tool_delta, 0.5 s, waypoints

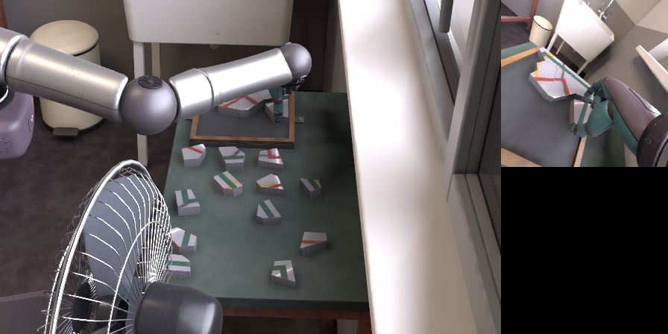R 66 1009 1572, -1 99 16, -5 -16 99, 46, tips 15 4 124, 15 88 126, 6 43 74, -10 41 66, -22 39 60. Base. Camera 1052, 1 60 80, 100 -1 0

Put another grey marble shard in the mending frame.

R498514502500500500499t500501500i500500500m500500500r500500500l500500499 B500500500
